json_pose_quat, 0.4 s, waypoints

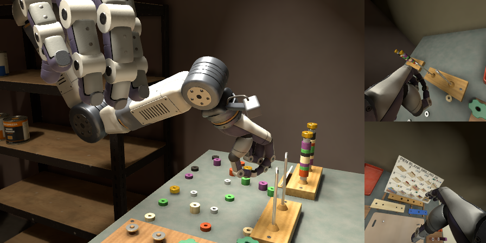R 633 53 356, 0 0 -100, 100 0 0, 96, tips 15 -12 123, 21 106 124, 4 106 125, -13 107 122, -28 104 102. L 506 466 106, 0 0 -100, -22 -98 0, 4, tips 18 -33 106, 18 -60 108, 6 -45 63, -10 -42 56, -22 -42 51. Camera 870 -72 387, -70 67 -25, 69 72 0
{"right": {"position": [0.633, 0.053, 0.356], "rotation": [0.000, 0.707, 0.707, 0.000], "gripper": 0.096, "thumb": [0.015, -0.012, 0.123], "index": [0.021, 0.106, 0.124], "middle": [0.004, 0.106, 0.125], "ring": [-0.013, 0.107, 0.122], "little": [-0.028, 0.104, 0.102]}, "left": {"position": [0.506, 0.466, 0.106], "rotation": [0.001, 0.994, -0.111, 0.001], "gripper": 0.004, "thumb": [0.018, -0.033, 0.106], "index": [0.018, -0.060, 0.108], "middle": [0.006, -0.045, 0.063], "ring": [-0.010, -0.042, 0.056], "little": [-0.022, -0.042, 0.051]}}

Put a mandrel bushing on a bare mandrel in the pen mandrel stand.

{"left": {"position": [0.564, 0.459, 0.157], "rotation": [0.002, 0.983, -0.182, 0.002], "gripper": 0.000, "thumb": [0.018, -0.035, 0.105], "index": [0.019, -0.055, 0.106], "ring": [-0.010, -0.041, 0.057], "little": [-0.022, -0.042, 0.050]}}
